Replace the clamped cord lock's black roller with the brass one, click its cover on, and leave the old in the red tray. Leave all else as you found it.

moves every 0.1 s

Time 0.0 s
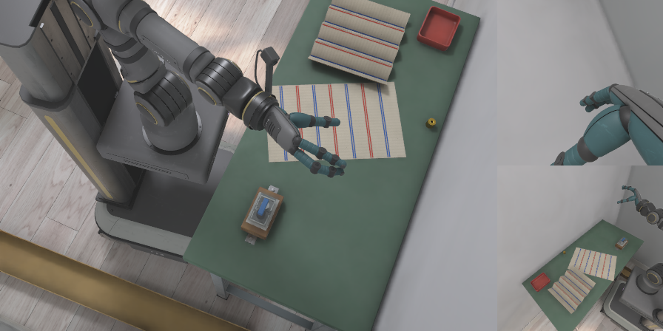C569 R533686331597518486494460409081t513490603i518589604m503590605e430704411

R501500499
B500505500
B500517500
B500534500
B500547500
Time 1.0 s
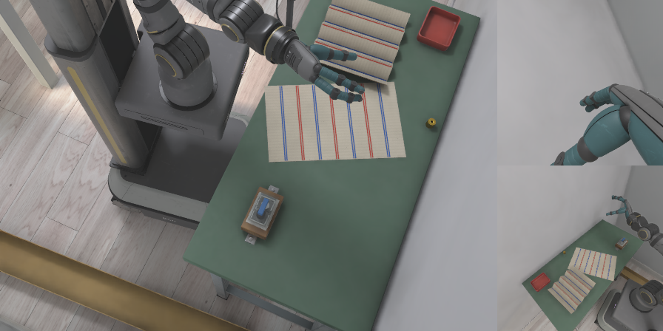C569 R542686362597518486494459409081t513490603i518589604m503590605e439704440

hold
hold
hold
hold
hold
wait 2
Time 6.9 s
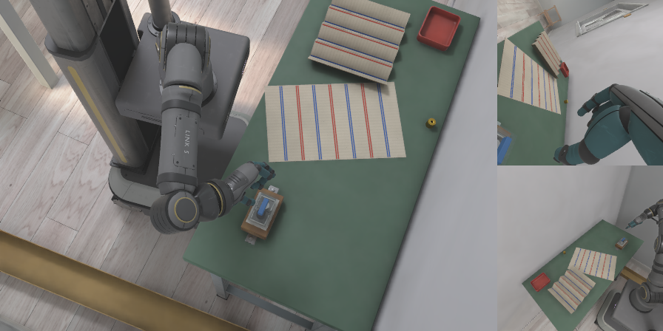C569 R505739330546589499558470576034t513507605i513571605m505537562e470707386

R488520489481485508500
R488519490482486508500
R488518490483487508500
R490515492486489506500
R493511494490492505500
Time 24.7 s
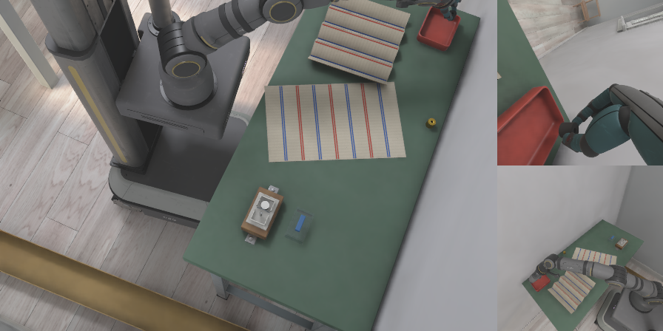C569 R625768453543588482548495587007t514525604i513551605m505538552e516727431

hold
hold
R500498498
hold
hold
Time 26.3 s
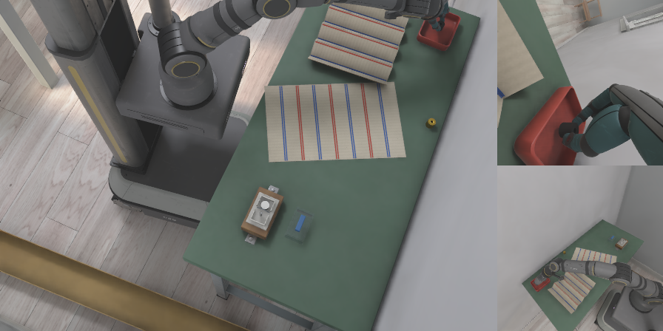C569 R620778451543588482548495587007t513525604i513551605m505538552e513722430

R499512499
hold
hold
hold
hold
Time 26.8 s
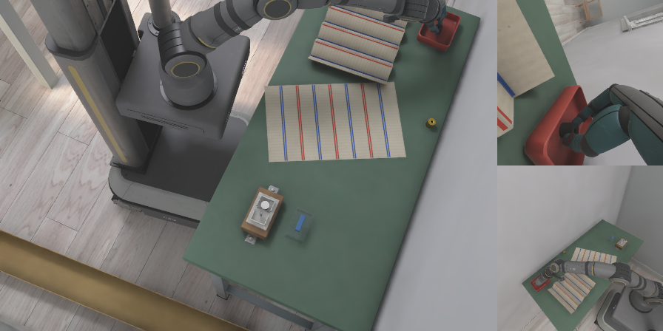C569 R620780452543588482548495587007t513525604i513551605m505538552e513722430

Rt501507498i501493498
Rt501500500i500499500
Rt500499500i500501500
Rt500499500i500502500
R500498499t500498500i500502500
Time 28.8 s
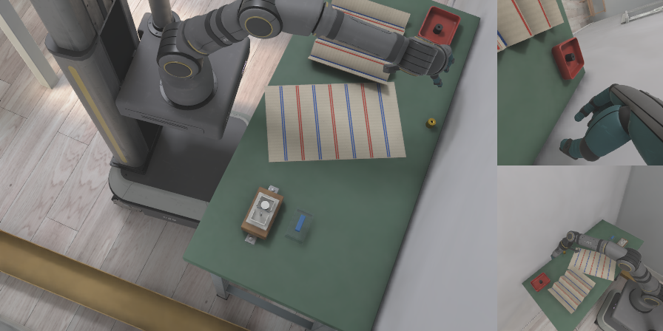C569 R612765404541588478549499587018t512518604i513561606m506537562e507715414

R489507440499501501500
R491513449
R494517465
R496517480
R498512492
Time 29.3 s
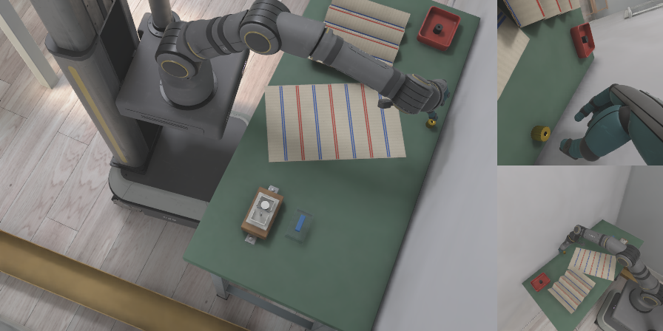C569 R608771388541588477550500587018t512518604i513561606m506537562e508718406

hold
R500502499
hold
hold
R499506498
R499512496
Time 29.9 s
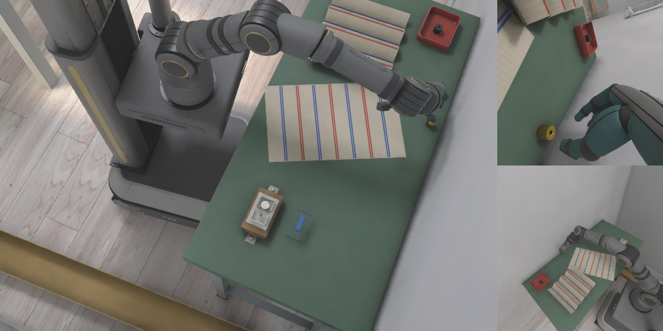C569 R608773387540588477550500587018t512518604i513561606m506537562e508718406

R498518494
R498520494
R498519496
R499515498
R500510499
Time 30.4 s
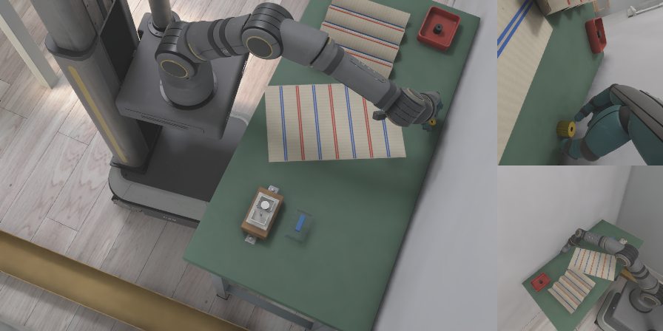C569 R608780386540588477550500587018t512518604i513561606m506537562e509719405

hold
hold
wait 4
R500499501
hold
hold
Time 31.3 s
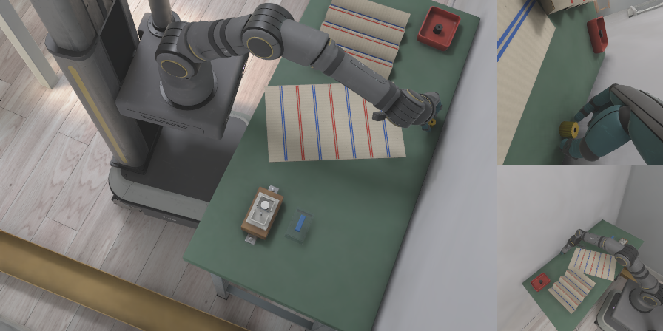C569 R608781386540588477550500587018t512518604i513561606m506537562e509720405

hold
Rt501503500i500496499
R499500500t501505500i500493499
Rt500505500i500494500
Rt500504500i500496500
Rt500504500i500496500
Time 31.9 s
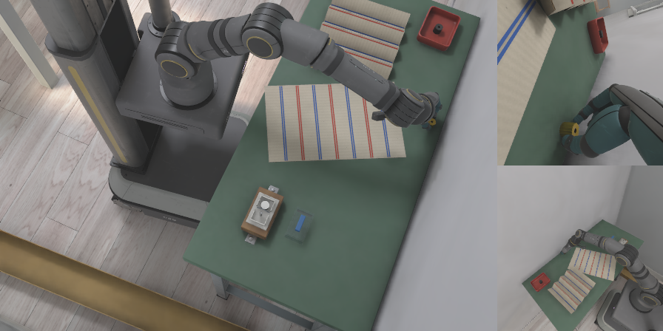C569 R608781386540588477550500587010t513523604i513554605m506537562e509720405

R500499500t500504500i500495500
R500495500t500499500i500499500
R500489500t500504499i501495499
R500477500500502500500t501510497i502491497m500500497
R498465499500504500500t501514496i502488496
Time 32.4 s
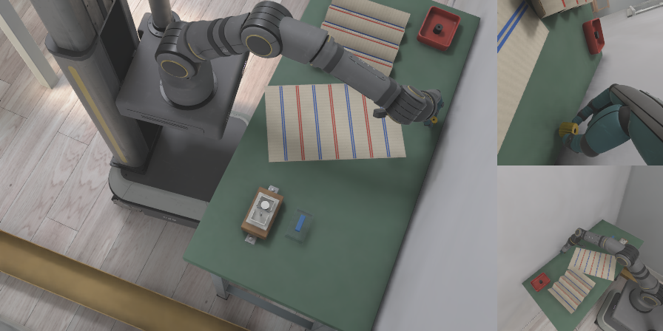C569 R608777386540589477550500586007t513525604i514551605m506537560e509719405

R491455495500507500500
R480451488500509500500t501514496i501487496m500500497
R465461480500510500500
R452476472500510500500m500500497
R444489467500509500500i502487495
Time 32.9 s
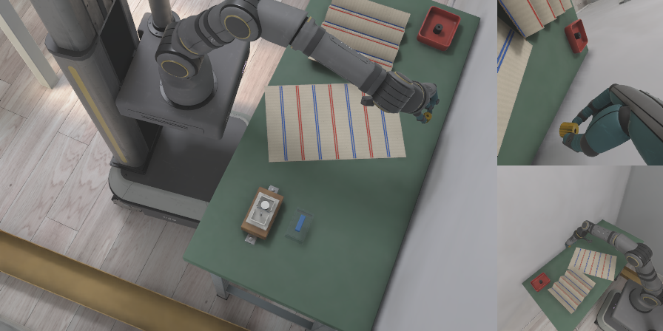C569 R596762379537588471561500579006t513525604i513551606m506537556e499709409

R440496466500509501500m500500498
R439499465500508501500
R439500465500508501500m500500498
R440500465500508500500
R440500465500509500500
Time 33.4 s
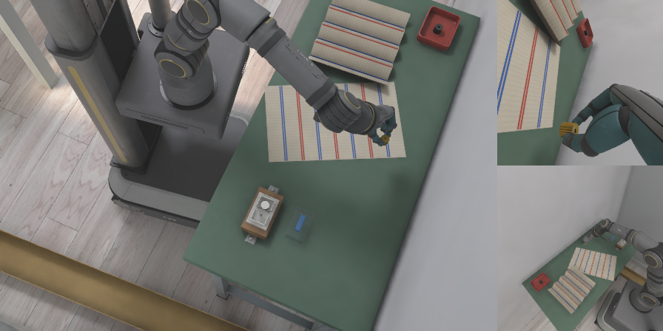C569 R571761365534588467570500572006t513525604i513551605m506537554e483701410

R440500465500509501500
R440500465500509501500
R440500465500508501500
R440500465500508501500
R440500465500509501500
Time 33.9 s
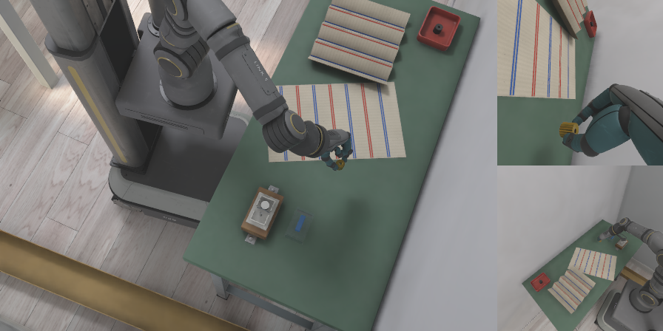C569 R546761351529588463578500563006t513525604i513551605m506537554e472698412

R440500466501509501500
R440500465500509500500
R441500465500508500500
R441500465500508500500
R442501466500508501500
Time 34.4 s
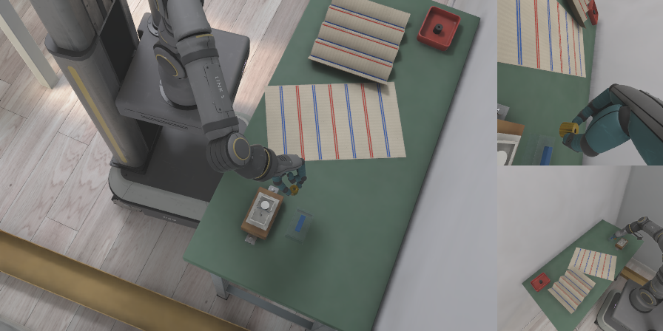C569 R521761337525588460585500553006t513525604i513551605m506537554e467697411

R448504470500508501500
R458508475500507501500
R472512483
R485514490
R493511496
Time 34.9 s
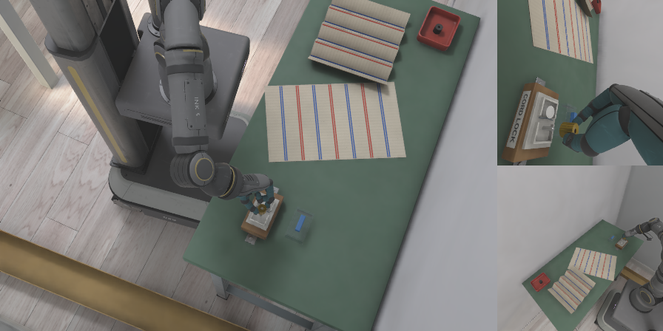C569 R506765328521589459589500546006t513525604i513551605m506537554e468698407

hold
R500502500
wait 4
R501500500
R502500500
hold
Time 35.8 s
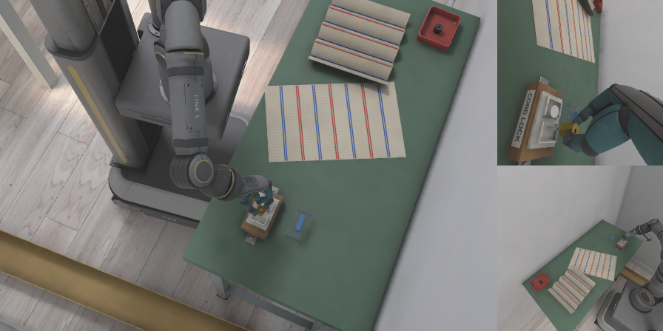C569 R506766328521589459589500546006t513525604i513551605m506537554e469698407

hold
hold
R500503500
R500506500
R500508500
R501508499
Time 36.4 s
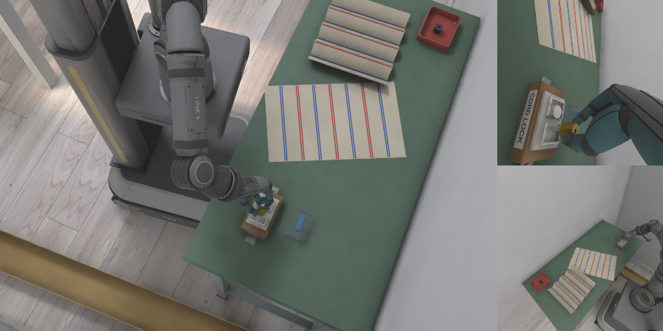C569 R506768328521589459589500546006t513525604i513551605m506537554e469698406

R501510499
R501511500
R500513500
R500512500
R500509500
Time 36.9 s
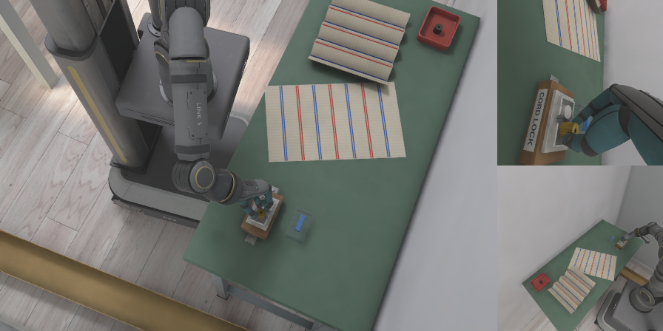C569 R506773328521589459589500546006t513525604i513551605m506537554e470699405

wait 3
Rt502510497i502491497m500501499
R501500500t501504499i501497499m500500499
Rt500499500i500501500m500499500
R501499499t500499500m500499501
Rt500498500i500501500
R501498499t500498500i500502500
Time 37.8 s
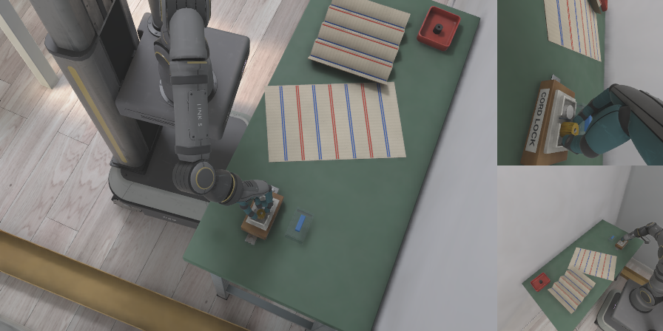C569 R507773328521589459589500546010t513523604i513553605m506537554e471699405

R500494500t500494500i500507500m500500501
R500489500t500490500i500512500m500500504
R500484500500495500500t500488500i500514500m500500505
R501481499501490501500m500500505
R505481498501484501500m499500505
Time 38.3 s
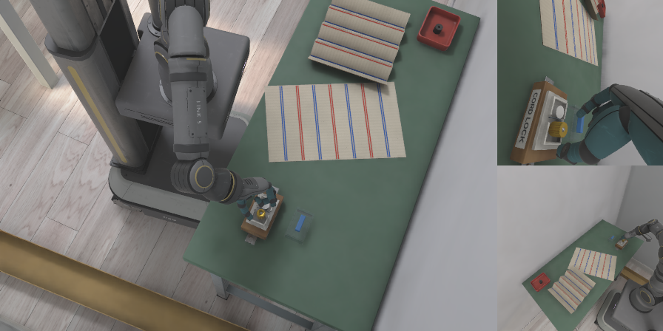C569 R507768328523589460586501552029t513511604i513568605m506537559e470699405

R511482496502481501500
R518487495502479501500
R524493493502478502500m500500501e517514473
R528497492501478502500e519517471
R530500491501478501500e519520470
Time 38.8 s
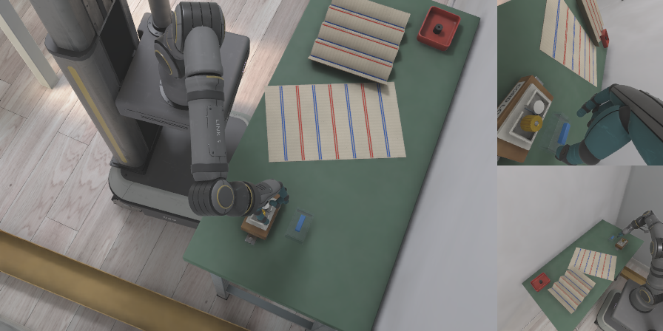C569 R515764326532590471566501575031t513509604i513569605m505536562e477703396

R530501492501478501500
R528503492502479501500
R525507493502481501500
R521511494501485501500
R515514496500491500500
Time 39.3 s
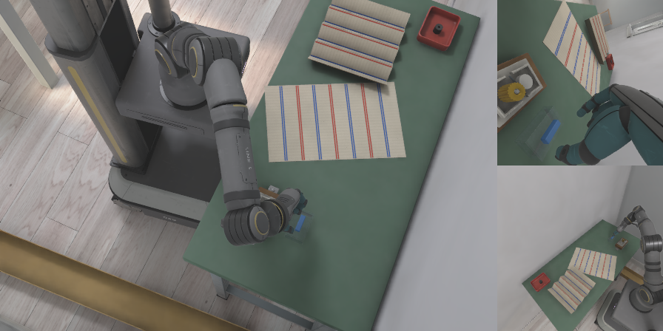C569 R526766323536591482544500590031t513509604i513569605m505536562e484713384

R510514498500495500500
R505510499
R502506500
hold
hold
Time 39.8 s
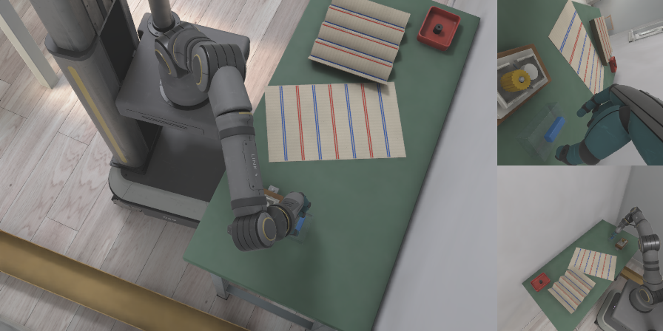C569 R527770323537591483541500591031t513509604i513569605m505536562e486716382

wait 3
R500504500
R499509500
R499513500
R500514500
R500513500
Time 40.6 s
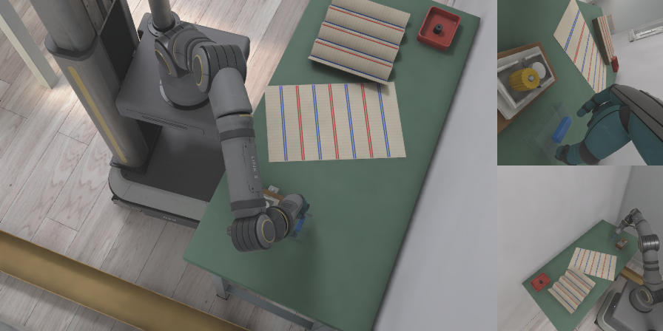C569 R527773323537591483541500591031t513509604i513569605m505536562e486716381

R500511500
R500507500
hold
hold
hold
R501500500t500503500i499497500
